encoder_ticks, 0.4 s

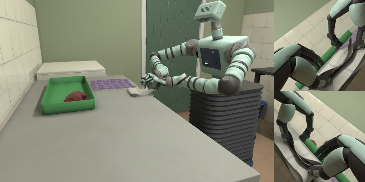R joints 72 56 -78 121 -5 -66 117, 576 -52 29, 64 30 -71, 64 30 70, 26, tips 13 20 104, 18 59 105, 3 58 105. L joints 66 48 -68 116 -3 -64 106, 585 25 29, 64 -30 -71, -64 30 -71, 25, tips 13 -20 104, 18 -59 105, 3 -58 105. Torso joints 136. Base. Camera 1020 1092 346, -31 -91 -28, -95 32 0
2869,2685,1160,3419,1997,1294,3378,26,13,20,104,18,59,105,3,58,105,2794,2599,1274,3372,2011,1322,3254,25,13,-20,104,18,-59,105,3,-58,105,136,0,0,2048

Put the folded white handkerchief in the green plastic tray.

2846,2692,1166,3468,1989,1249,3383,55,13,5,104,18,74,105,3,74,105,2770,2604,1282,3421,2009,1282,3251,54,13,-4,104,18,-74,105,3,-74,105,136,0,0,2048
